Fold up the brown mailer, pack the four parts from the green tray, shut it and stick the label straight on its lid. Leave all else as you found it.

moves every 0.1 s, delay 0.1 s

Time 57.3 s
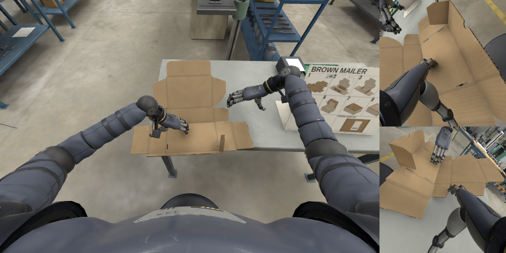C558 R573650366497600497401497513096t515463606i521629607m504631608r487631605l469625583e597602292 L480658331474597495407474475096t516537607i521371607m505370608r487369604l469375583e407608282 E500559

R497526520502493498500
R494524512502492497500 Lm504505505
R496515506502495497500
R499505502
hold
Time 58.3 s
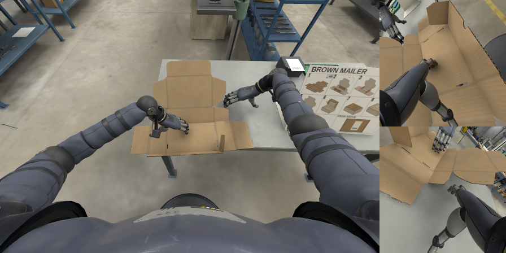C558 R571661374500600500400500504096t515463606i521629607m504631608r487631605l469625583e588596301 L480658331475597495407474476096t516537607i521371607m504370608r487369604l469375583e407608282 E500559

R491508492
R500503487
R506499479500501499500
R507495472499503498500e521524466 Lm504506504
R503487469499503497500
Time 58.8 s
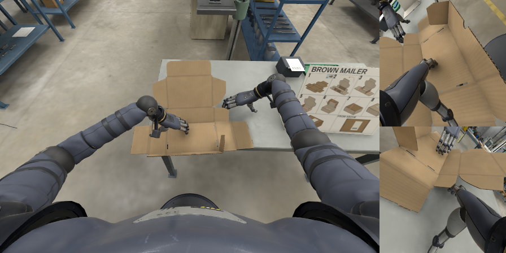C558 R570662364502600500400502506096t515463606i521629607m504631608r487631605l469625583e595606289 L480658331475597495406474476096t516537607i521371607m504370608r487369604l469375583e407608282 E500559

R498480470499503496500
R492478472500503496500
R487479475499503496500i501501500
R482482478499503496500
R478485480499503496500 Lm505505504
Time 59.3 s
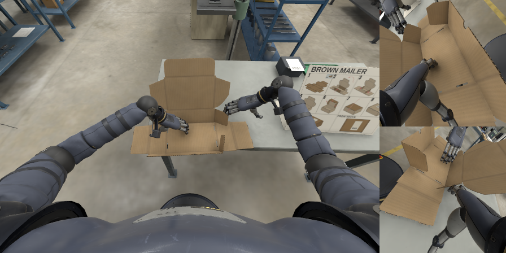C558 R566651349510599499401510512096t515463606i521629607m504631608r487631605l469625583e603612276 L480658331474597495407474476096t516537607i521371607m504370608r487369604l469375583e407608282 E500559

R475489480499505496500
R473492481499507496500
R471496482498509496500
R469499483498510495500
R470502486498511494500
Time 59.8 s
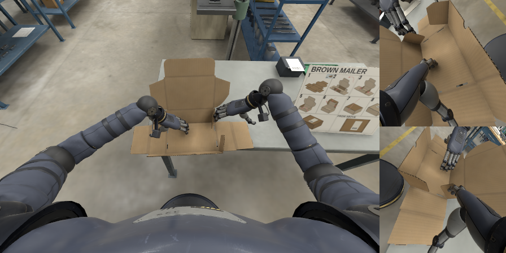C558 R551647339519598495406519526096t515463606i522630607m504630609r487631605l469625583e600616271 L480658331474597495407474476096t516537607i521371607m504370608r487369604l469375583e407608282 E500559

R471505490498511494500i499500500m501501499
R474506494498511495500 Lm505505505
R478507498498510496500r501501499
R482507500498509497500
R486508502498507497500 Lm505505505
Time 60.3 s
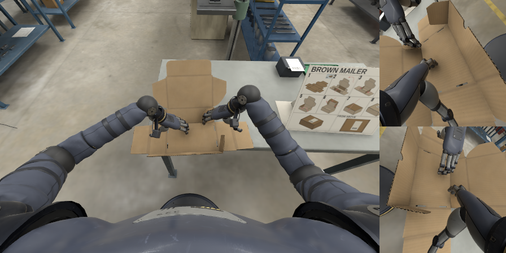C558 R538650335525596487415529544096t515463606i521630607m504631608r488630605l469625583e592620273 L480658331474597495407474476096t516537607i521371607m504369608r487369604l469375583e407608282 E500559

R490507503499504498500
R493506504500502499500r500501499
R497504503
R501501501
R509495499500496502500
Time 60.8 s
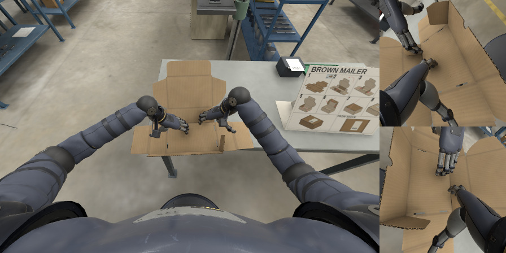C558 R535652336527595485417531547096t515463606i521630607m504631608r488631604l469625583e589621274 L480658331475597495407474476096t516537607i521371607m504369608r487369604l469375583e407608282 E500559

R518489498501492503500
R533481503503486506500 Lm504505504
R543475509503481508500e530485498
R542471515502483508500e523483505
R534472517502488507500r500500501
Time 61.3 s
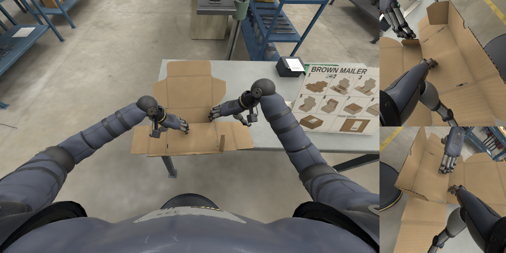C558 R552641339518598495405519525096t515463606i521630607m505631608r488631604l469625583e601615273 L480658331474597495407474476096t516537607i521371607m504370608r487369604l469375583e407608282 E500559

R524478510502501506500
R517486500502514505500
R516498496500522502500
R518509496498525499500
R517520498497528497500
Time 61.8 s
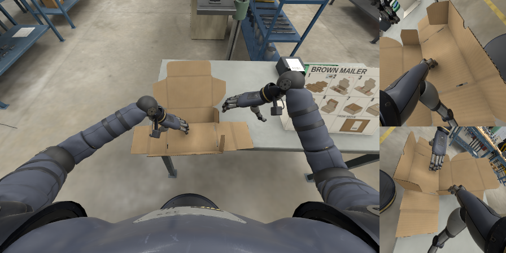C558 R563636340511599494413513548096t515463606i521630607m505631608r488631605l469625583e607614267 L480658331474597495407474476096t516537607i521371607m504369608r487369604l469375583e407608282 E500559

R514526499496530496500
R511528500495531496500
R508526500496530496500e489514486
R507523500497526497500
R505519499498522498500
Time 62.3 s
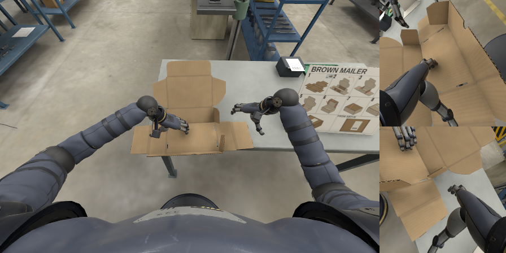C558 R569649339509597480453522585096t515463606i521630607m505631608r488631605l469625583e604620258 L480658331475597495407474476096t516537607i521371607m504370608r487369604l469375583e407608282 E500559

R504514499499516498500
R502510500499511498500
R501506501499506499500
Lm505505504
hold
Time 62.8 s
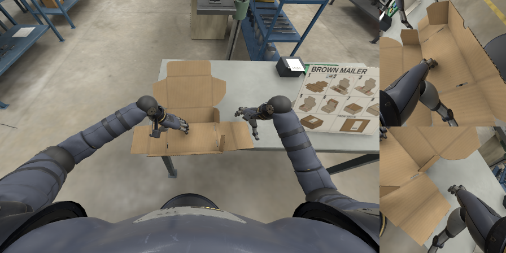C558 R570654339507597476470525592096t515463606i521630607m505631608r488631605l469625583e601622256 L480658331475597495407474476096t516537607i521371607m504370608r487369604l469375583e407608282 E500559

hold
R500508499
R500515498
R500518498
R500516498
R500510492
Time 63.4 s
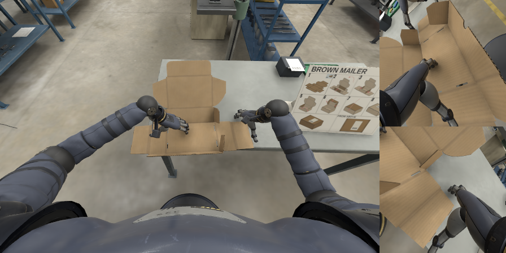C558 R570660338507597477470524592096t515463606i521630607m505631607r488631605l469625583e601623254 L480658331474597495407474476096t516537607i521371607m504370608r487369604l469375583e407608282 E500559

R501507484m499500501
R501505480m500496503
R502504479m501494505
R502504479i501498501m501493505
R502503481i502496503m501493505
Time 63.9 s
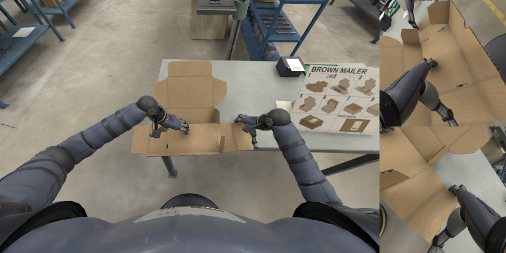C558 R571660330507598479470522593096t515463606i520633605m503635606r488631605l469625583e603623244 L480658331474597495406474476096t516537607i521371607m506370608r487369604l469375583e407608282 E500559

R501493490m501492505 Lm501504505
R500483499i501496503m501491505
R500486504i500499501 Lm500503504
R500495502i499501499 Lm499503504
Rm500502499 Lm499502503
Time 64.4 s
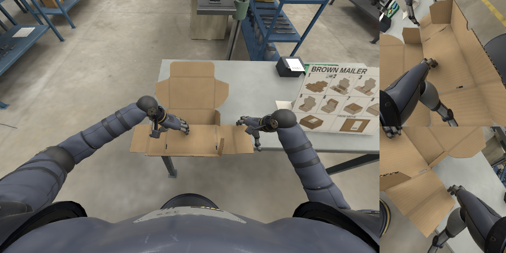C558 R571655327507597477470524592096t515463606i522629608m504626611r488631605l469625583e605622245 L480658331475597495406474477096t516537607i521371607m508371609r487369604l469375583e407608282 E500559

Rm500504497 Lm498502503
R501500502500501500500m500504497 Lm498502503
Lm497501503
R500500496503498502500t500507507i500492508m500492508r500490508l502493508 Lm496501503
R501499485507494505500t500512510i500488510m500489510r500487510l503490511 Lm496501503
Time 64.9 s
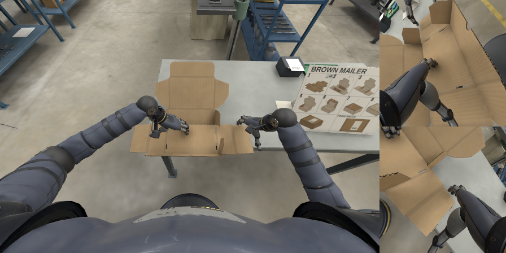C558 R571655327507597478470523592096t515463606i521630607m504630608r488631605l469625583e605622243 L480658331475597495406474477096t516537607i521371607m507371608r487369604l469375583e407608282 E500559

R503499473512490508500i500487510m500488509r500487510l502490510e513491449 Lm495501503
R504499464516487510500t500509505i500485509m500487508r500487508l501490509e514483432
R503502458519484512500t500506503i500487508m500488507r500487507l500489509e507478423 Lm495500503
R503506455520482513500i500488506m500489506r500488505l500490508e499473422 Lm495500502
R505511457519482512500t500504502i500487504m500489503r500489503l500490506e501467435 Lm495500502
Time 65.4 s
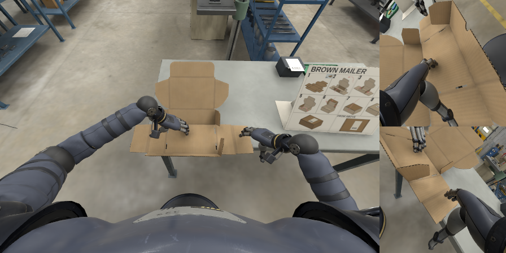C558 R571655310491599505447491584096t515478618i521609623m504610623r488609620l472608600e610612208 L480658331475597495406474478096t516537607i521371607m505371609r487369604l469375583e407608283 E500559

R506516464517484510500t500505503i500488502m500489501r500490501l501490506e504469456 Lm495500502
R506522470514486510500t500508504i500490500m500487500r500487500l500490505e497484472
R507532475512485510500t500507504i500490500m500488500r500489500l500495502e484505487 Lm495500502
R506542480512483510500t500511503i500496500m500495500r500495500
R504545487511483511500t500510502i500497500m500496500r500497500l500497501
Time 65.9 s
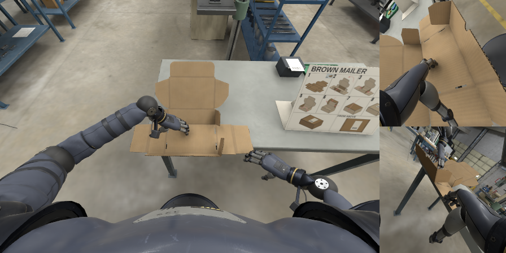C558 R574666292467591527430458558089t515487623i521591625m504591625r488591622l473592608e605608195 L480658330475597495406474478096t516537607i521371607m505370608r487369604l469375583e407608283 E500559

R503545494508484511500t500509501 Lm494499502
R502538505505486509500t500506501i501500500m499500500
R501529515502489507500t500509501i500495500m500497500
R496518522500494504500t500503500i500499500m500499500
R491508527499497502500t500503499
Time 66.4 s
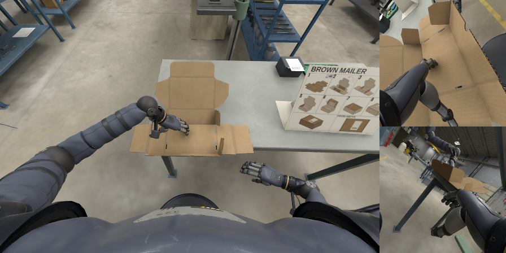C558 R573686293445579527428439534071t515502625i521587625m504588625r488589621l473588609e601621214 L480658330475597495406474478096t516537607i521371607m504370608r487369604l469375583e407608283 E500559

R488503528t500502499i500502500
R489500527t500506500i500497500m500499500
R498488517t500502500i500501500m500501500
R509474507i500501500 Lm494498502
R511468502m500501500e517487488
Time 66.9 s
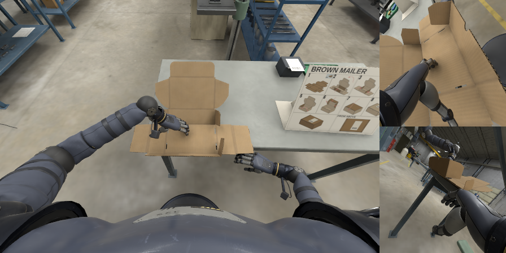C558 R570683304444579525428438533067t515506624i521587625m504588625r488589621l473588609e602623220 L480658330475597495406474479096t516537607i521371607m504370608r487369604l469375583e407608282 E500559

R508468502500499500500r499500500
R506469503500498500500l499503499
R505469504500497500500 Lm495499501
R502468507500495501500
R500467510500492501500
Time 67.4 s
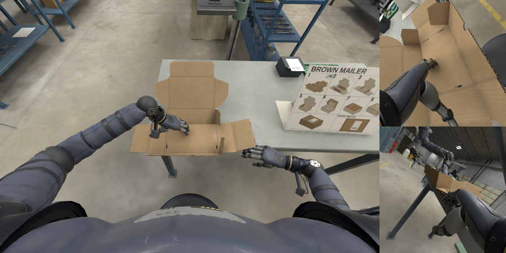C558 R574665305444579523427439530068t515505624i521588625m504589625r487589622l473590609e610616218 L480658330475597495406474478096t516537607i521371607m503369608r487369604l469375583e407608283 E500559

R495466516500490500500 Lm496500502
R490466520500488500500e516493529
R484466524500487501500r501501500e513495537 Lm499502503
R479467527500486501500
R475472527499486500500m499501500 Lm500504503
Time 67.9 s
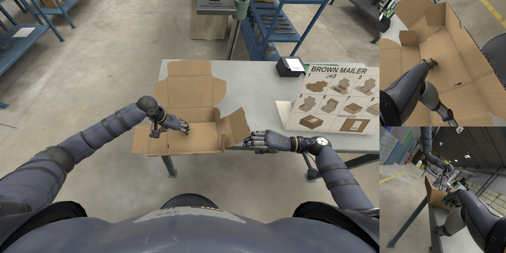C558 R568646314439579511423438514068t515505624i521588625m504588625r488589622l473590609e616613235 L480658331474597495406474478096t516537607i521371607m500366607r487369604l469375583e407608283 E500559

R473478526500488500500 Lm501505504
R471484522500490500500 Lm501505504
R468488517500491500500m499502500 Lm502505505
R466493511500494499500 Lm502506505
R466497507500497499500
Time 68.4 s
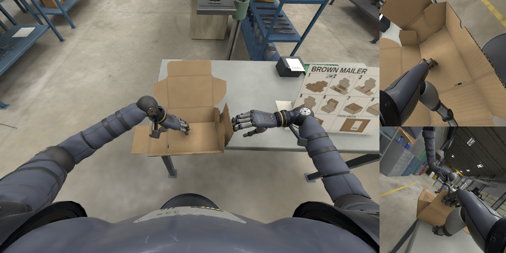C558 R552636324439579498421439497068t515505624i521588625m503589625r488590622l473590609e611616254 L480658331474597495406474477096t516537607i521371607m502367606r487369604l469375583e407608282 E500559

R470501504500498497500m501500500 Lm502507505
R475504502500499496500 Lm503508506
R485504501i500502500
R496502501 Lm503509506
R517499500500501502500
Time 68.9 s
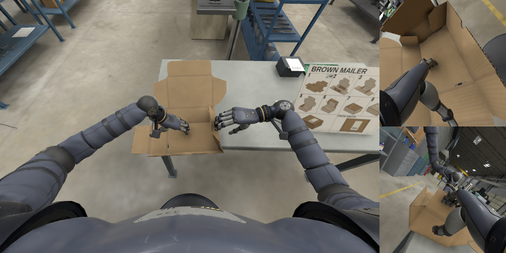C558 R540636325442582496419442495068t515505624i521587625m504589625r488590622l473590609e607618257 L480658331474597495406474477096t516537607i521371607m503367606r487369604l469375583e407608282 E500559

R537498498500502505500 Lm503510507
R549504490500506504500i500501500r500499500
R552514481500511501500l500501500 Lm503510507
R547527471500516500500 Lm503511507
R539537465500519500500i500499500
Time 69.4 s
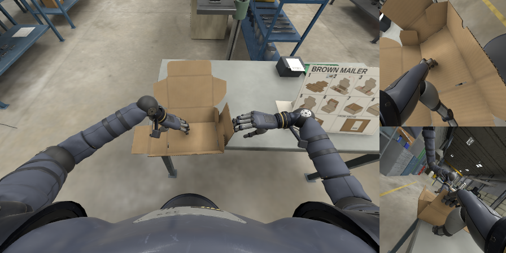C558 R559638321438579502421438503069t515505624i521589625m504589625r488589622l473590609e614615246 L480658331475597495406474477096t516537607i521371607m504368607r487369604l469375583e407608282 E500559

R529543466500519500500e497498442
R519544473500516499500e490501456 Lm503511507
R510530485499510499500 Lm503512507
hold
hold
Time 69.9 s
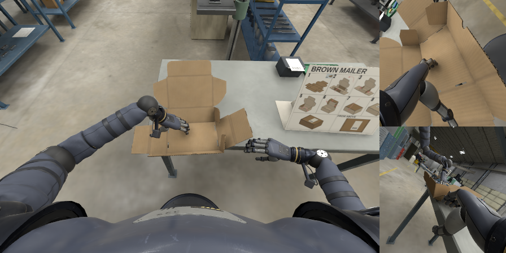C558 R573658306442579520426438526069t515505624i521589625m504589625r488589622l473591609e613614220 L480658331474597495406474476096t516537607i521371607m503368607r487369604l469375583e407608283 E500559

R499500501 Lm503513508
R500500500t500497500i500503500m500503500r500503500l500503499
R505502495498501500500t500488500i500511500m500511500r500511500l499509496
R509504489496502499500t500481498i500513499m500519499r500516499l499515493 Lm503513507
R502500481492502498500t500483496i500519495m500519497r500517497l499516491
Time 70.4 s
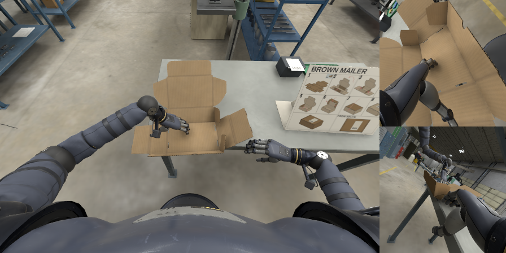C558 R575659305442579519426439528084t515498624i521596626m504596625r488596622l472596607e613613217 L480658331475597495406474476096t516537607i521371607m504369608r487369604l469375583e407608282 E500559

R491493475489502497500t500488495r500514497 Lm503513507
R479483478488502495500l500506496 Lm503513507
R469474485488501493500m500502499
R459466496486500492500e524476507
R452462506484500491500t500499500 Lm504514507
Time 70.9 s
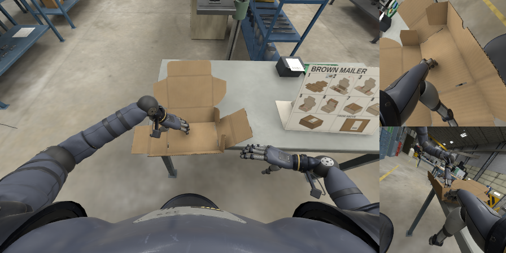C558 R566651294451587503422454542096t515482619i521612621m504612622r488613619l472610599e621603211 L480658331475597495406474476096t516537607i521371607m504369608r487369604l469375583e407608283 E500559

R453465514484500490500
R458472519485500490500e509504557
R461479522486502488500e494518560
R460488524487506484500e481526564
R460496525489509480500e469529566
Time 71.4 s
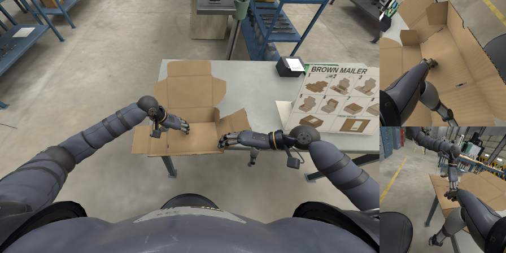C558 R542636301471593478416486552096t515481619i521612621m504613622r488613619l472610599e623606242 L480658331474597495406474476096t516537607i521371607m504370608r487369604l469375583e407608282 E500559

R458503525493514476500e456529565
R458506522497519473500 Lm503513508
R463505516501520475500
R470505510504519480500
R479509506505515486500 Lm502513507
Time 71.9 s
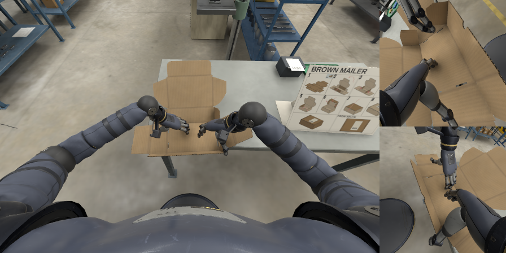C558 R523638311505596473438525575096t515481619i521612621m504613622r488613619l472610599e597618271 L480658331475597495406474476096t516537607i521371607m505369608r487369604l469375583e407608282 E500559

R486515503504510491500
R493523501502505495500
R498527501
R500527501
R500523502499500500500
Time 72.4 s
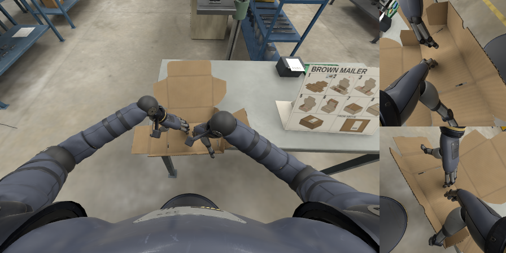C558 R518649313514596476452528583096t515481619i521612621m504613622r488613619l472610599e592621270 L480658331475597495406474476096t516537607i521371607m504370608r487369604l469375583e407608282 E500559

R499513510496500498500
R497503518493500496500
R496498523490500494500
R496500522489500493500
R497505512493500496500t500501501
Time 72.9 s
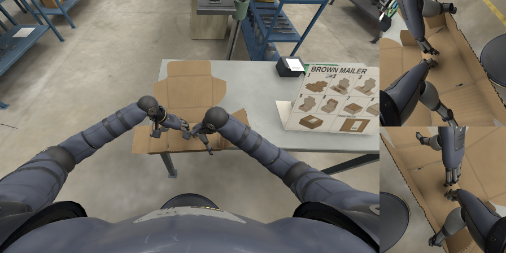C558 R517653320520591464454541579096t515481619i521612621m504613622r488613619l472610599e584619280 L480658331475597495406474476096t516537607i521371607m504370608r487369604l469375583e407608282 E500559

R499508502t500502501
R500508497
Rm500504500
Rt500503501
Rt500503501m501504500
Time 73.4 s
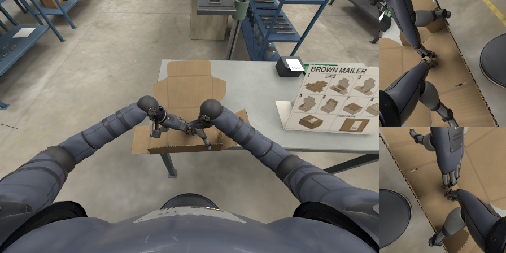C558 R517654322522590462455543578096t515481619i521612621m503610622r488613619l472610599e583619280 L480658331474597495406474476096t516537607i521371607m504370608r487369604l469375583e407608283 E500559

Rm501505500 L495506497
R501507499m501506500 L494496496497501505500
L492486494497501502500m503512506
Rm502507500 L487480489499501496500m501504502
Rm502508500 L482477482501501491500m498491495
